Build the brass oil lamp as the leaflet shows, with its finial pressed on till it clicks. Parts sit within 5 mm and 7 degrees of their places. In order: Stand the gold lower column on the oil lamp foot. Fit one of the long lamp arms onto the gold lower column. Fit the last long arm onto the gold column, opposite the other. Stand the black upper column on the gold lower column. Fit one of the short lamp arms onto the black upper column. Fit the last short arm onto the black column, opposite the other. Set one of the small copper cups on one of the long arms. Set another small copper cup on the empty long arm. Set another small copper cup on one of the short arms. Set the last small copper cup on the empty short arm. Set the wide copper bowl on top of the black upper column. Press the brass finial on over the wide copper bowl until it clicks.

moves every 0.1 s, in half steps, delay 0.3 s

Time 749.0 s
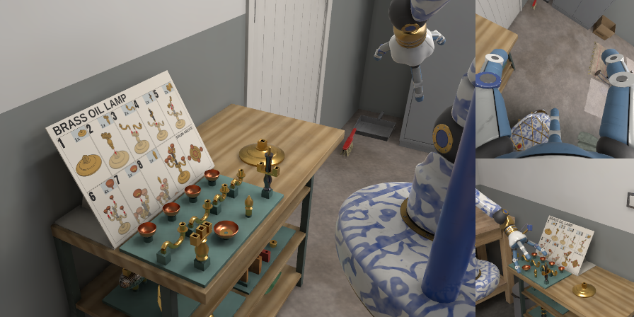C529 R602588522535564569586506450142t500418647i571541647m429541647e599502415

hold
B502497504
B507490516
B515481532
B522472547
B528465558
B532460566
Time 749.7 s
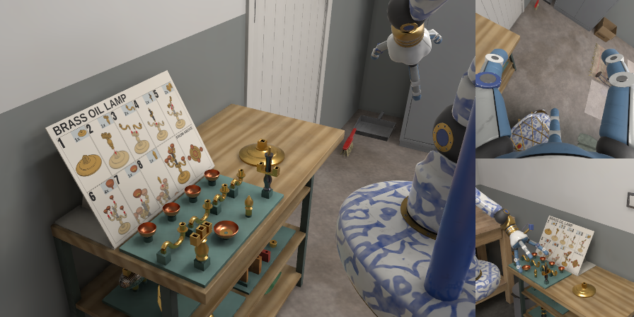C529 R599588526532564570588507454142t500418647i571541647m429541647e601502419

B534458570
B534459570
B532461566
B528465558
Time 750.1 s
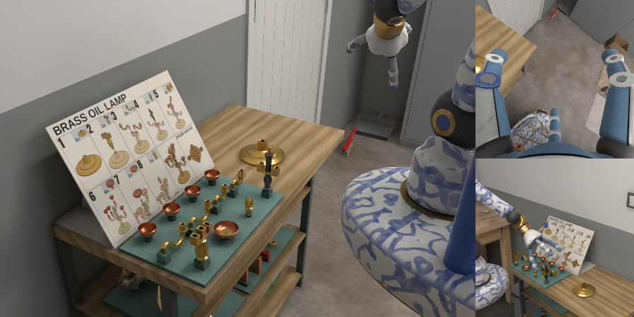C529 R583588545516564575596506474142t500418647i571541647m429541647e608502439

B523472547
B516480533
B508489517
hold
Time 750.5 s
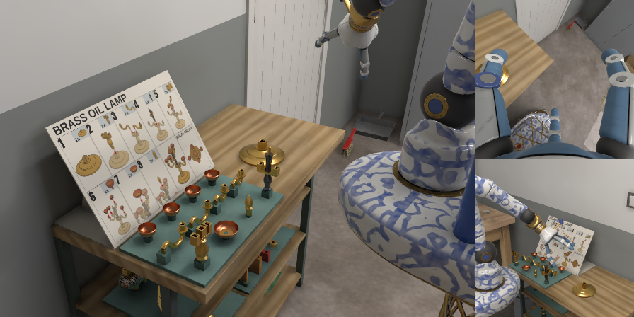C529 R568588558504564577599506490142t500418647i571541647m429541647e610502457

hold
hold
hold
hold
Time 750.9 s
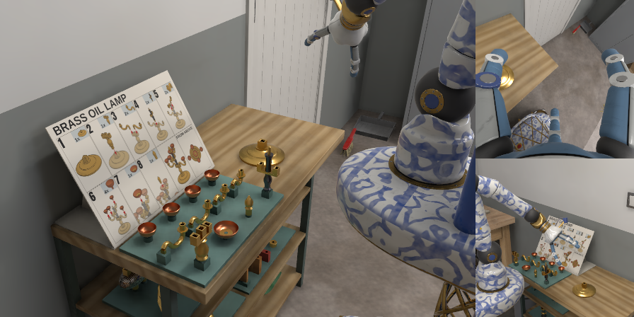C529 R566588558502564577599506492142t500418647i571541647m429541647e610502461

hold
R488502496500498500500t500503500i497498500m503499500
R473508490502496501500t500509500i493496500m507496500
R449514482500490503500t500512500i490494500m510494500
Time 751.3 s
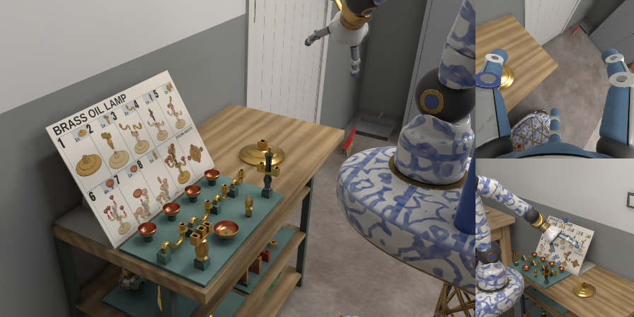C529 R566588558502564577599506492142t500418647i571541647m429541647e610502461

R427518474500482503500t500510500i491495500m509494500
R412522468502474504500t500507500i491495500m509495500
R403524463502468504500t500506500i491495500m509495500
R404524459500464503500t500505500i491495500m509495500
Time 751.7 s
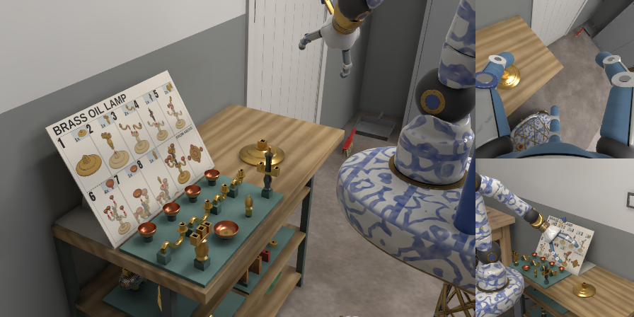C529 R556591555496563577600508499124t500430647i561535647m439535647e607501464

R406524456502460501500t500506500i491495500m509495500
R410522454502460501500t500507500i491495500m509495500
R416520453500460500500t500508500i491494500m509495500
R421518449498458499500t500508500i490494500m510494500
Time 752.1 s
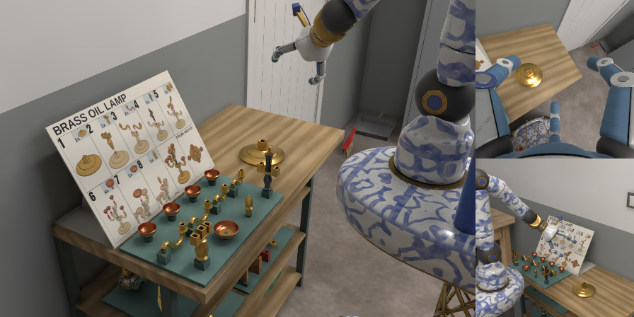C529 R535596546476562575597509524103t500437647i550529647m450529647e601501469

R426518448498460499500t500508500i490494500m510494500
R429516448500460497500t500508500i490494500m510494500
R432516445500460497500t500508500i489494500m511494500
R436514443498460496500t500510500i489494500m511494500
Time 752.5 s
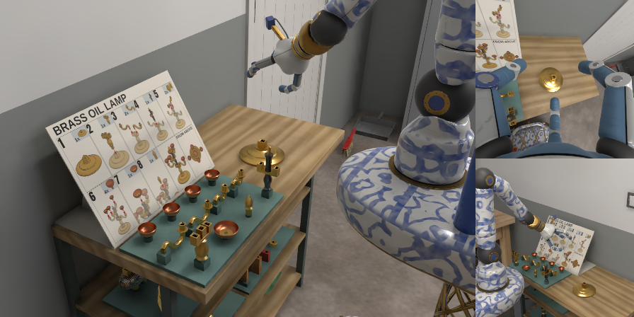C529 R515601533454562563584508554076t500449647i537521647m463522647e595501472

R439514441498460496500t500512499i495497499m505497499
R443514438499460494500t500512499i495497499m505497499
R446514438499460494500t500513500i496498500m504498500
R449514438498460493500t500504499i492496498m508496498
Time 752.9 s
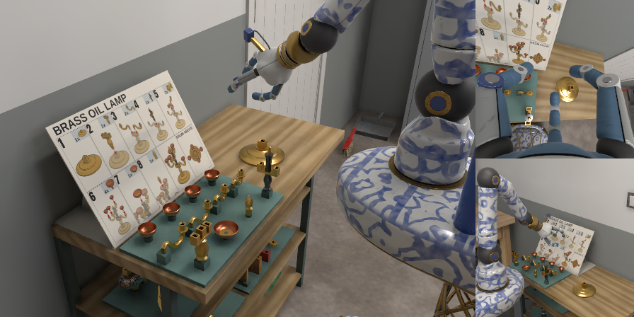C529 R503604522441564549568506573053t500459647i527516647m473516647e590502475

R453516436499460492500t500519493i473485487m527484487
R457516436499460492500t500503500i500500501m499500500
R461516434499462492500t500511497i490494495m510494495
R466514435500462490500t500494504i514508506m486508506
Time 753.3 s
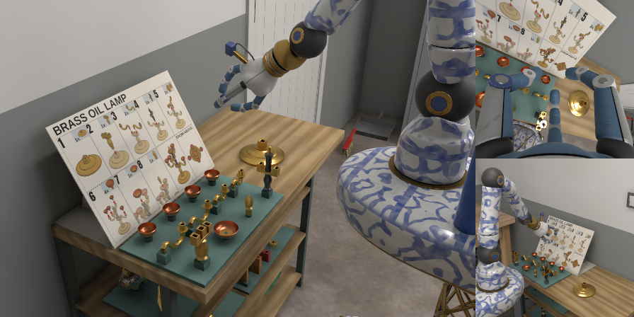C529 R491608505433569528541503591017t500477643i511507641m489507641e585503477

R469516435501462488500
R470518436501462488500
R473520435501462488500
R479520437502464487500t500499500
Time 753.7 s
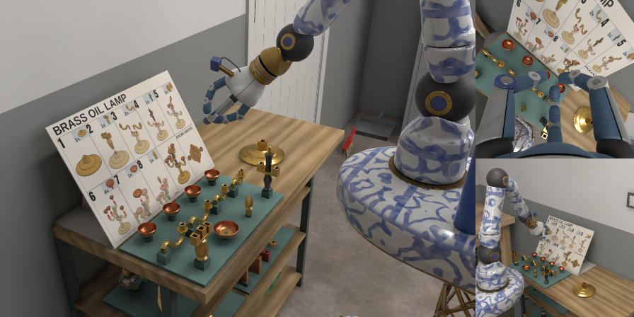C529 R484612491433574510514500599034t500474647i521512646m479512646e580504480

R481520439502464487500
R485522439503464485500
R487524443503464485500
R490524443505466484500
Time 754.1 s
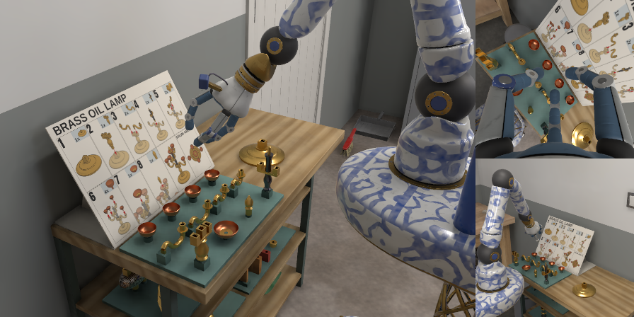C529 R480616479439579496491498600039t500473647i524514647m476514647e574507483

R492524447505466484500
R495524449507466483500
R497526453507466483500
R500528453509468482500
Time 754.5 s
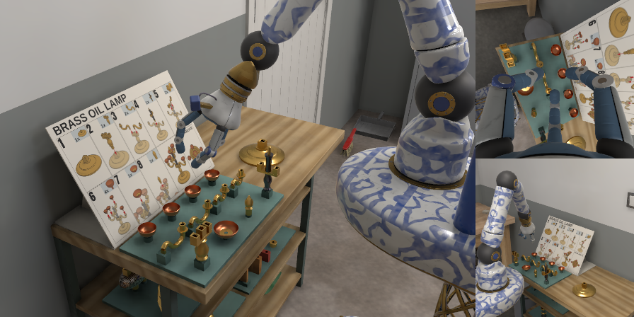C529 R478622466452586485465497593039t500472647i524514647m476514647e566510484

R501530458510468483500
R501530461513468482500
R503530462513470482500
R503530465514470481500
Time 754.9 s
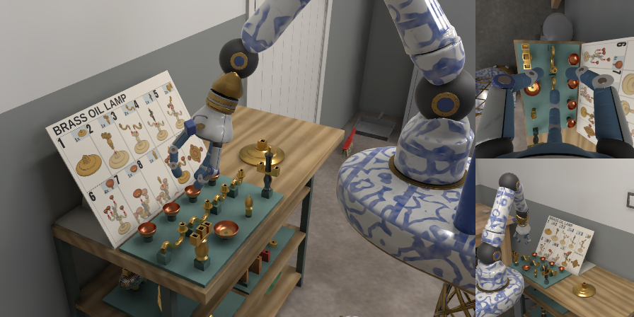C529 R479628456468593481442497582039t500472647i524514647m476514647e557514481

R503532470516470482500
R503532475517472483500
R505530476517474483500
R503526482516478485500
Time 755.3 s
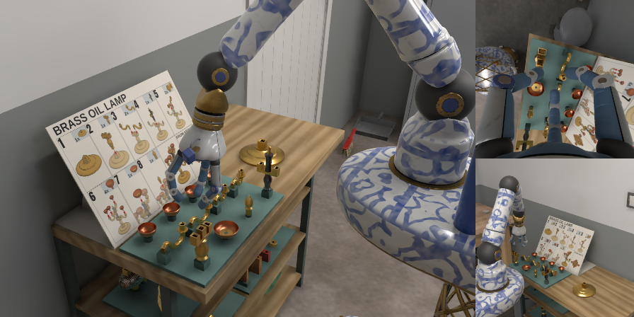C529 R480636448487598488423498564039t500472647i524514647m476514647e548520476

R502520487514482488500
R502514491510488493500
R499508494506492495500
hold
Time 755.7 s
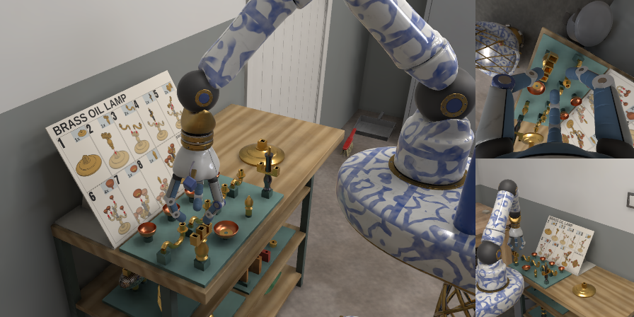C529 R481641445498600497414500552039t500472647i524514647m476514647e541526470

hold
hold
R506508499500502500500t500503500i498499500m502499500
R507516500t500506498i493496497m507496497
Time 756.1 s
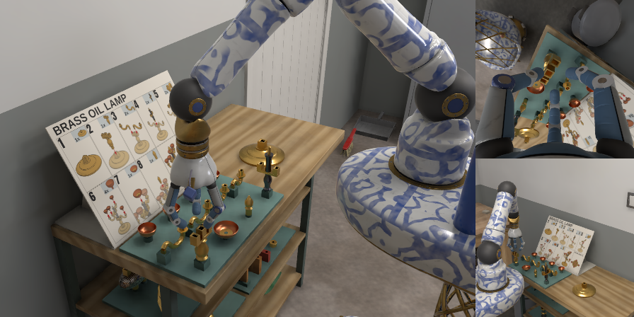C529 R481642445500600500413500548039t500472647i524514647m476514647e539528468

R507526500t500502500i498499500m502499500
R504532501
R503528500i502501501
R500520500
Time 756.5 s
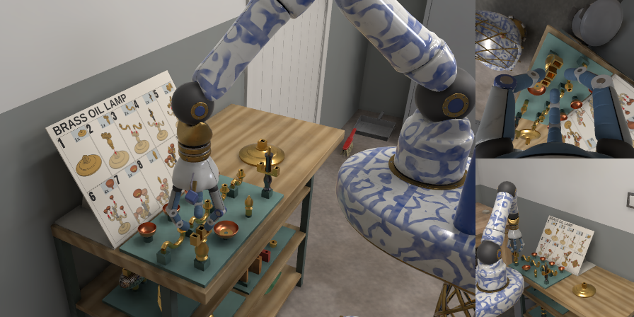C529 R482646445501600500413500549031t500476646i520512646m480512646e539529468

hold
hold
hold
Rt500503500i498499500m502499500
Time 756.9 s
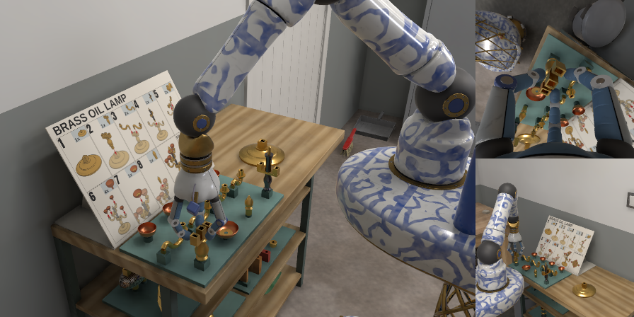C529 R482650444501600500413501549034t500475647i522513647m479512647e537531467

Rt500505500i496497500m504498500
Rt500505500
Rt500505500i496497500m504497500
Rt500505500i496498500m504497500
Rt500500499i495498500m504497500
Ri500500499m505497500
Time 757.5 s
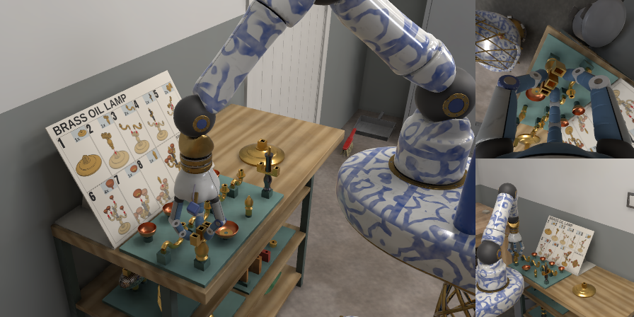C529 R482650445501600500413500549026t500480647i518510647m482511647e537531467

Rt500503499i499499499m502499499
Rt500511497i491494495m509494495
Rt500518493i482489490m517489489
Rt500521489i477485485m521486485
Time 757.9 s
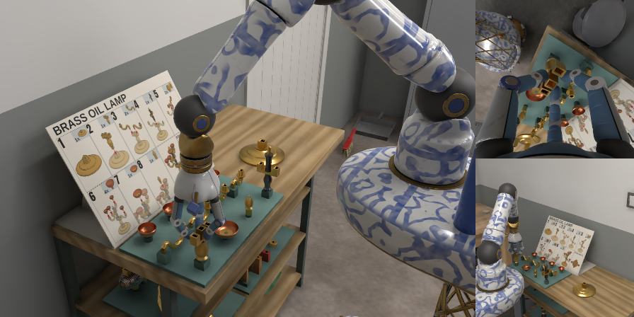C529 R482650445501600500413500549021t500479647i516510647m486509647e537531467

Ri483487488m518486486
R500498500t500521488i488487490m511487490
R500488500t500520489i489487491m510486491
R499474502
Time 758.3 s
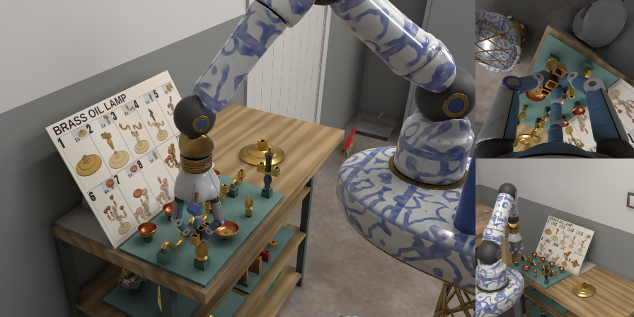C529 R482650444501600500413501549009t500482647i507508643m495508643e537531467

R502456504499502504500
R504444511498502509500i491486492m509485491
R512442531498500516500
R520448557498500523500t500521489m508484491
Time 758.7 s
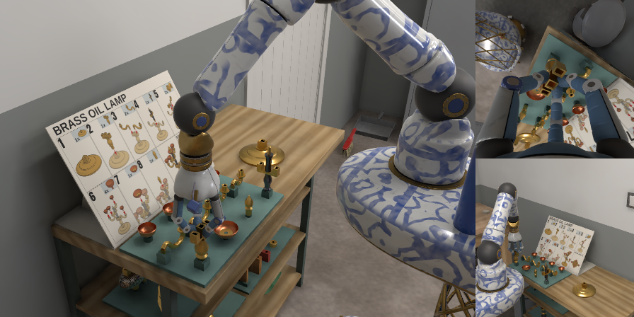C529 R482647445500600500413500549009t500482647i506508643m495508643e539528468

R527460582500500527500
R532472595501500528500
R532482601505500526500t500521489i486488489m513488489
R534486602508502523500
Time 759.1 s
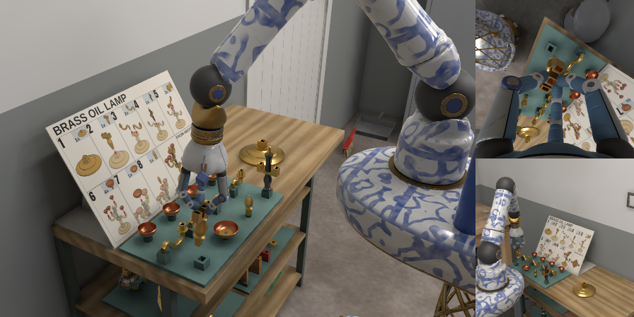C529 R485636454486599498414489550009t500482647i506507643m494507643e553516473

R532490601510502520500
R532492601511502516500
R532494601512502507500
R531492603512502501500
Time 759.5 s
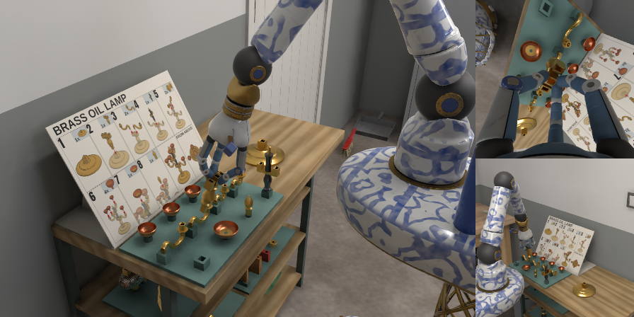C529 R492632478466594503419469549009t500482647i506508643m495508643e565510478

R530492601511502498500
R531492603512502497500
R531492600511504496500
R531492600511504496500
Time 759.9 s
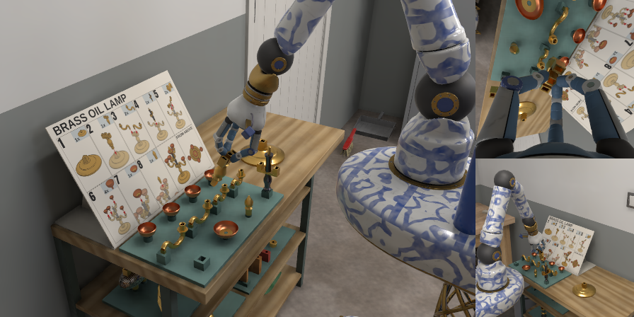C529 R497631498463592510421463548009t500482647i506508643m495508643e570508484

R530492601509502494500
R530492601507502490500
R531492603503502485500e516512556
R528492603499502482500e513520564
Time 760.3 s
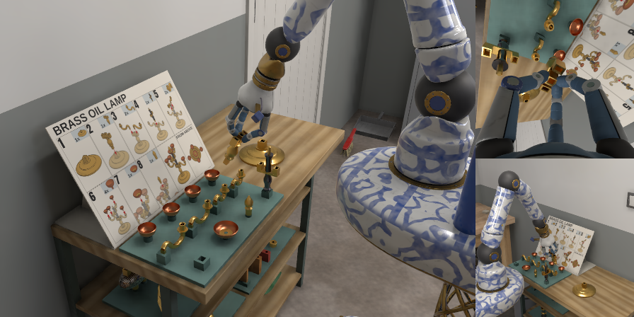C529 R504630520466592517420462546009t500482647i506508643m495508643e574508492

R527494605494502478500
R527498602488502476500
R528504600485502474500
R526514596483502475500
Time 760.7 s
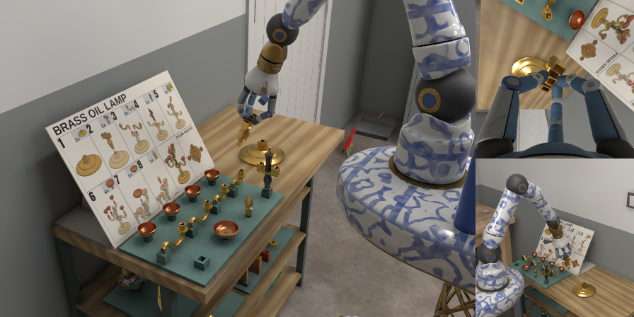C529 R511629545479596517416474547009t500482647i506508643m495508643e576513505

R520526577483500480500
R514532552485500484500
R507528530490500490500
R502520511495500494500
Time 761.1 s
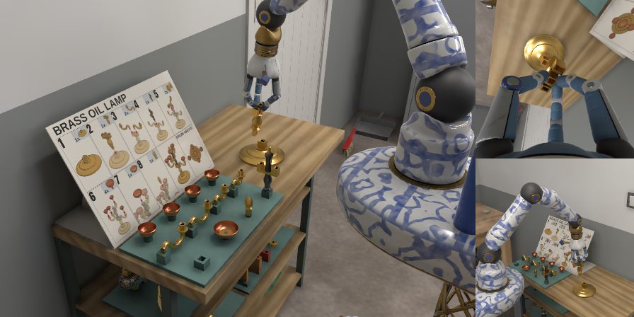C529 R516631563495600506414493550009t500482647i506508643m495508643e573524521

R502510501
Rm513488489
hold
hold
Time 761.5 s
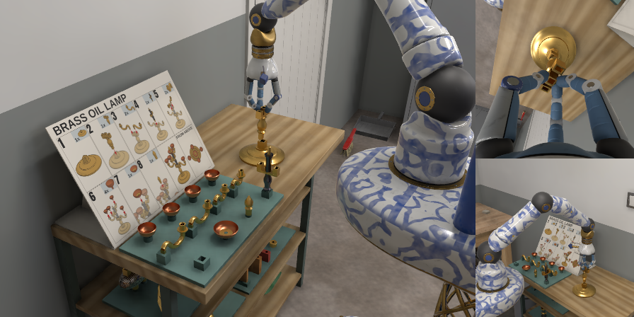C529 R518637568503600498413503550009t500482647i506508643m495508643e570531527

R500496500
R500494500
R500494500500500497500
R500496500501500496500
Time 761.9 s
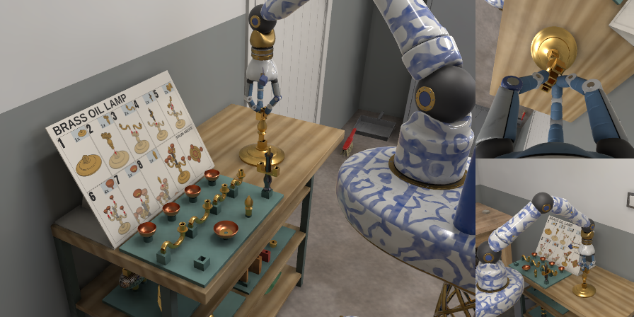C529 R518637568503600498413503550009t500482647i506508643m495508643e570530527

R499500502502500494500
R499502502502500494500
R500504500501500496500
R501506498
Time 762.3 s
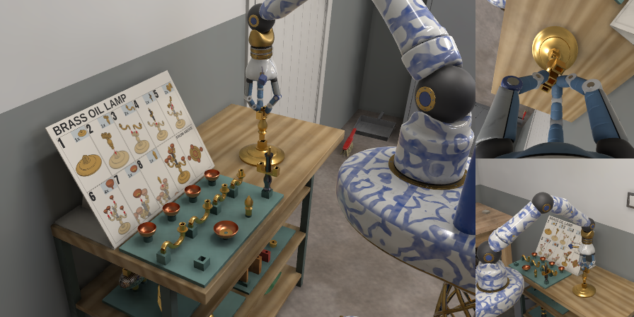C529 R518637568505600499413505550009t500482647i506508643m495508643e569531526

R501508498
R500510500
R500510500
R500508500
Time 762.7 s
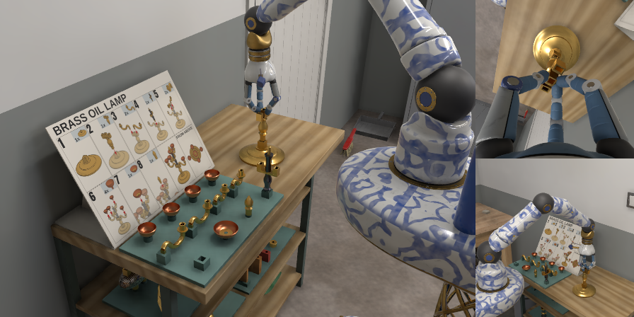C529 R518639568507600499414507550009t500482647i506508643m495508643e567532527

R500508500
R500510500
R501508498
R501506498
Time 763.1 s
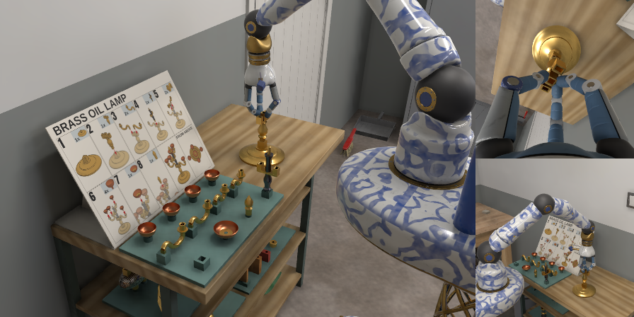C529 R518641568507600499414507550009t500482647i506508643m495508643e567533527

R500504500
R500504500
R500502500
R500502500
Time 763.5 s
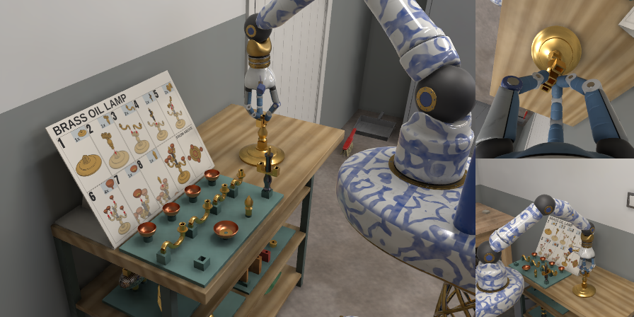C529 R518643568507600499414507550009t500482647i506508643m495508643e566534528

hold
hold
R500498500
hold
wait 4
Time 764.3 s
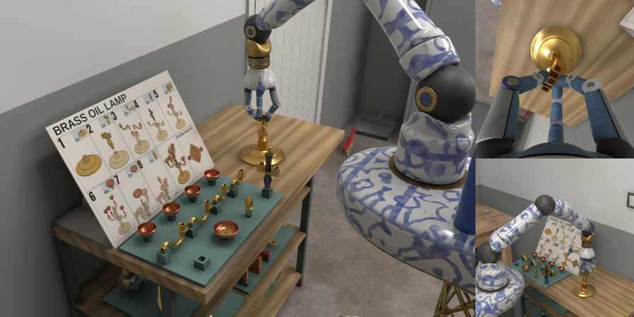C529 R518643568507600499414507550011t500480648i506508644m494508643e566534528

R500500500t500512495i492493495m507493495
Rt500501500i499499500m501499500
Rt500499500i501500500m499500500
Rt500499500i501501500m499501500
Rt500499499i502501499m499501499
R501498498t500498499m498501499
R500488500t500493499i509504501m491504501
R498474499i511503503m488503503
R498466499503502502500t500497500i511503503m489503503
R498464496506506505500t500501500m493501502
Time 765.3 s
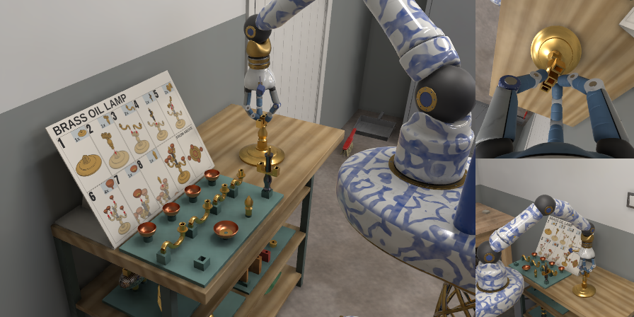C529 R518642568507600499414507550018t500477647i510510643m491510643e566534528

R496462485511512513500i504501501m496501501
R491464471516516519500
R486472458518520523500
R482484447515522526500
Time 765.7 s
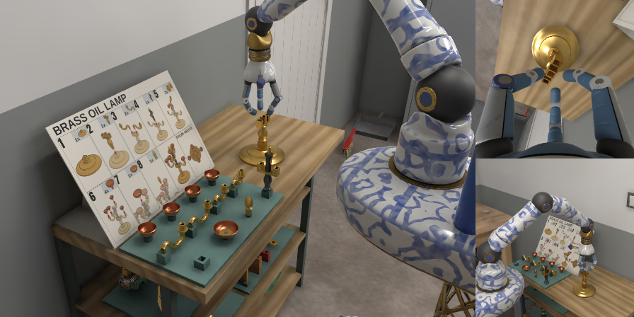C529 R517636568504600503415502553033t500474647i520513646m480512646e569527523

R480494443513524527500i501500500
R479500440510524527500
R479506440505524526500
R478510442503526527500
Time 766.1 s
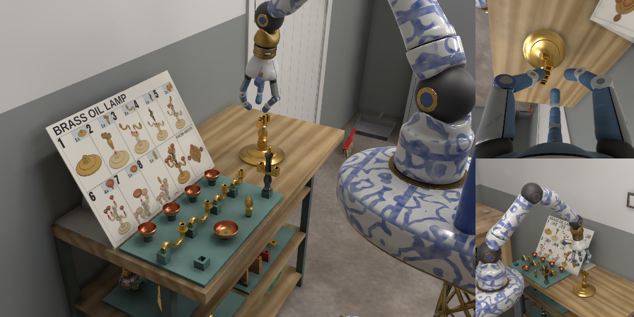C529 R513631557486598517428478566034t500475647i521513646m479513646e572517511

R477512441498528526500
R476512438495528524500
R475512437490528520500
R473512435485530514500
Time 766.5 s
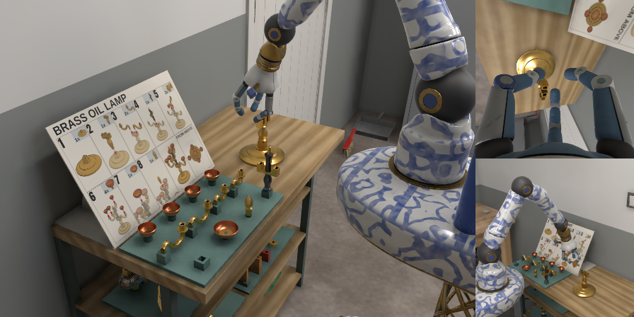C529 R508633544471593524448464578034t500475647i522513646m479513646e570513500

R473512435482530511500
R473514435482530511500
R475514437480530510500
R473512435480530510500
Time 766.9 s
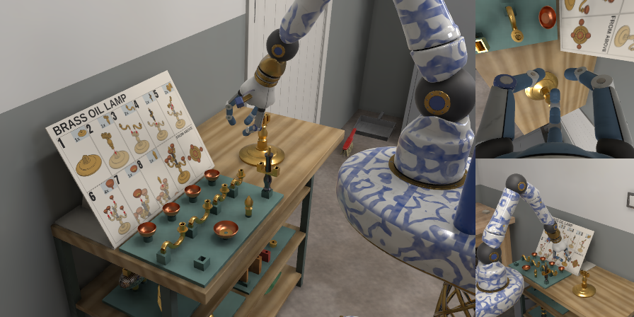C529 R503635532466591522468466589034t500475647i522513646m479513646e565512493

R473512435480530510500
R474514434480530507500
R475512437477530501500
R473512438478528493500
